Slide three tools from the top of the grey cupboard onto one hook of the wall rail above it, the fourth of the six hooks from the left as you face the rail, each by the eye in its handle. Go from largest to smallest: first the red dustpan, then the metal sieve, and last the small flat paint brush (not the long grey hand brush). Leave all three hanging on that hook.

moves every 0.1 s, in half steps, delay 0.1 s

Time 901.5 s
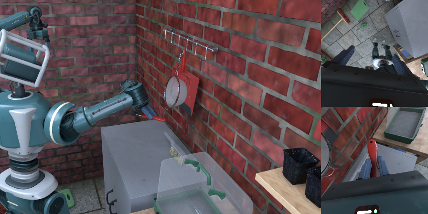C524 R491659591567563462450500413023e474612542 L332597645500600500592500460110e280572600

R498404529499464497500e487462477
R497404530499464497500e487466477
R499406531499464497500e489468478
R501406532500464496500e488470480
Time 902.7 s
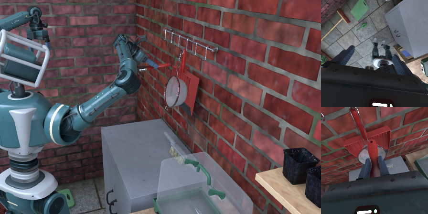C524 R494596612578557524528502404023e466593530 L332597644500600500592500460110e280572600

R527414526501486498500e473472524
R528432520
R526448514
R519466511
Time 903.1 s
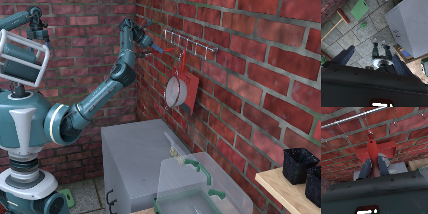C524 R500579617577557530536502407023e460588535 L332597644500600500592500460110e280571600

R512478507
R505488503
R503496499
hold
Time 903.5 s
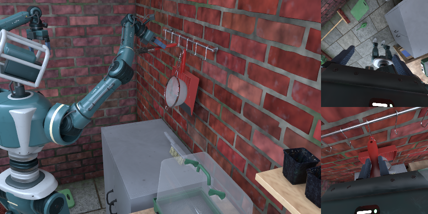C524 R502575618577556530536502407023e458586539 L332597645500600500592500460110e280572600

hold
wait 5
R511494504499498502500
R522488510497498505500
R529490514497498505500
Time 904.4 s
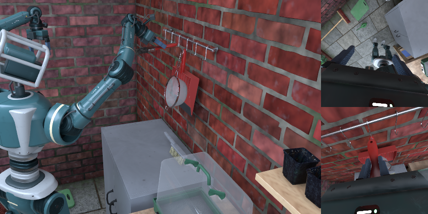C524 R503574618577557531536501407023e457586540 L332597645500600500592500460110e280572600

R534496514496498503500
R530502512
R521506507
R513508505
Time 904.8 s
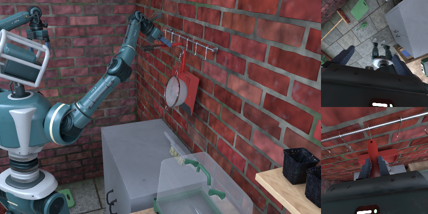C524 R510574621574560530537500407023e455586546 L332597645500600500592500460110e280572600

R508510502
R502512501
R500512500
R500510500
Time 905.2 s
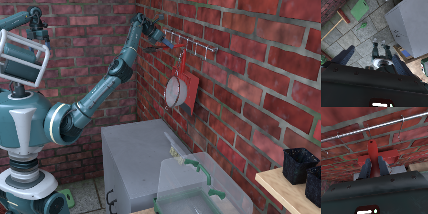C524 R512576622575559530537500407023e456588546 L332597645500600500592500460110e280572600

R500510500
R500510500
R500510500
R500508500
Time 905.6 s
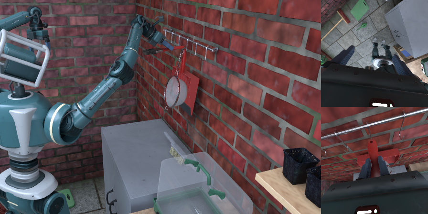C524 R512578622575559530537500407023e458588545 L332597645500600500592500460110e280572600

R500508500
hold
hold
R500500500
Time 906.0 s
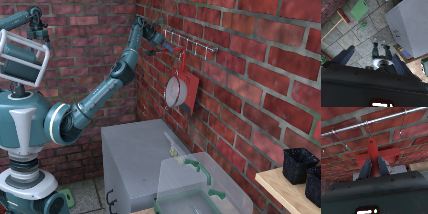C524 R512580622575559530537500407023e459589544 L332597645500600500592500460110e280572600

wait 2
R500502500503500495500
R500506500505500491500
R503508499505500487500e513504473
R503510499506500485500
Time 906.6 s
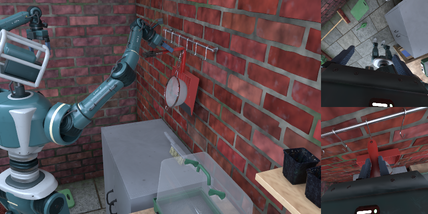C524 R512580622577556531537501407023e460590542 L332597645500600500592500460110e280572600

R501510503507498483500
R501510503507498483500
R502510501507500483500
R503510499506502485500
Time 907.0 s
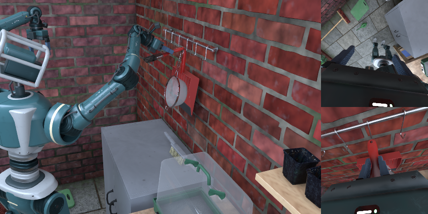C524 R512583622583545534538501407023e464592536 L332597645500600500592500460110e280572600

R502508501505500487500
R502506501504500489500
hold
R502500501501500498500
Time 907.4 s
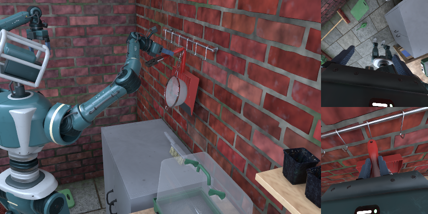C524 R513584622587534535537500407023e466594533 L332597645500600500592500460110e280572600

R499500502
hold
hold
hold
R502504501503500495500
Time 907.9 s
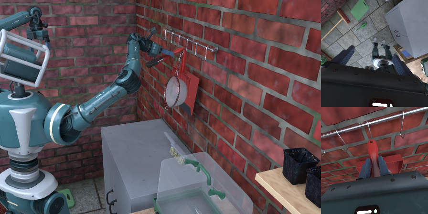C524 R513585622587533535537500407023e466594533 L332597645500600500592500460110e280572600

R503506499504500489500
R504510500505500487500
R504508500505500487500
R504508502505500487500
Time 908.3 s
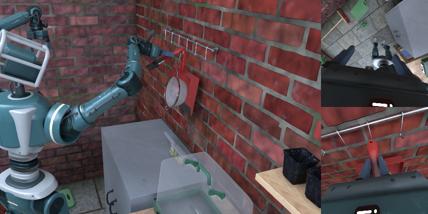C524 R514586622590525536537500407023e467596532 L332597645500600500592500460110e280572600

R504508502506500489500
R502504501503500495500
hold
hold
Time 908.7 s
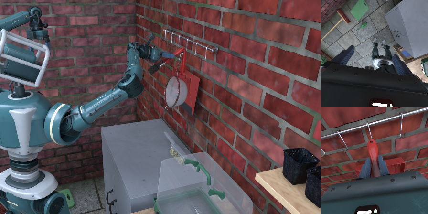C524 R514587623591518537537501407023e469598530 L332597645500600500592500460110e280572600

hold
R498500499500500500538
hold
hold
R500500500
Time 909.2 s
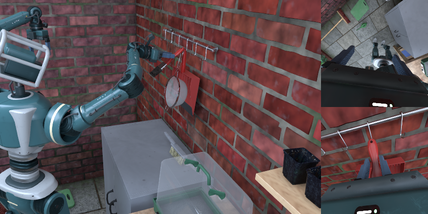C524 R514587623591518537537500407033e469598530 L332597645500600500592500460110e280572600

hold
hold
hold
hold
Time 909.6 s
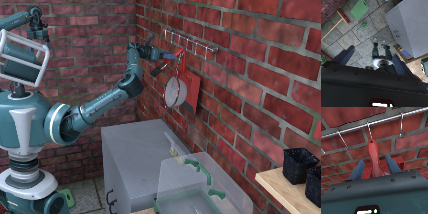C524 R514587623591518537537500407061e469598530 L332597645500600500592500460110e280572600

R490498497
R474496490
R458490481e503504490
R446488477
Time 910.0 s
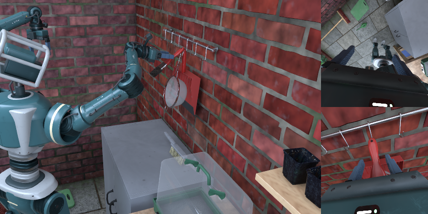C524 R510587621591518537537500407061e469597530 L332597645500600500592500460110e280572600

R439488474501500498500
R432488470503500495500
R431488464504500489500
R429490459507500483500
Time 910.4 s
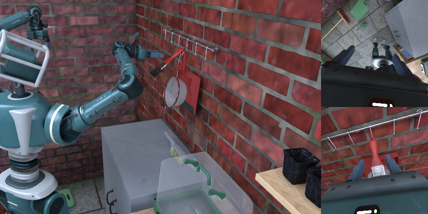C524 R496584615592515537538501407061e469597526 L332597645500600500592500460110e280572600

R431492455508500481500
R435492456508502481500e495490479
R445496463506502485500e493488485
R456498472502500492500
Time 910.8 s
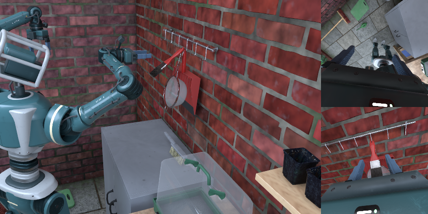C524 R482582606593500537537501407061e468596522 L332597644500600500592500460110e280572600

R474498481502500496500
R489500492
hold
hold
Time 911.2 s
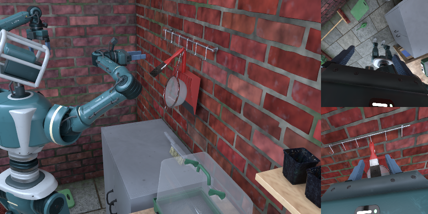C524 R477582602593497537537501407061e468595520 L332597645500600500592500460110e280572600

hold
hold
hold
hold
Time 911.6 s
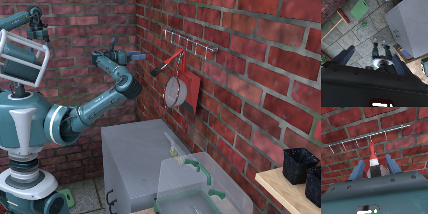C524 R477582602593497537537501407061e467595520 L332597645500600500592500460110e280572600

hold
hold
hold
hold
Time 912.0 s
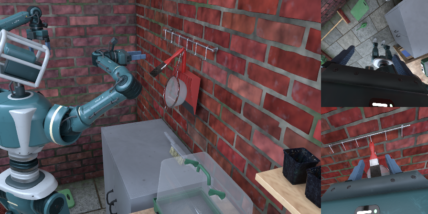C524 R477582602593497537537501407061e467595520 L332597645500600500592500460110e280572600

done
